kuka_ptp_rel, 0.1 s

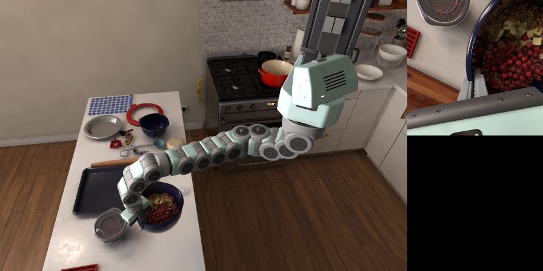R joints 85 29 -24 2 -3 -34 63, 513 -495 237, -6 2 -100, -98 19 6, 3. Torso joints 503. Base. Camera 994 34 1337, -67 -33 -66, -44 90 0

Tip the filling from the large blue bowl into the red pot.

PTP_REL {A1 0.07, A2 0.28, A3 -0.02, A4 0.16, A5 0.57, A6 -0.37, A7 -0.27}
GRIP(0.0)
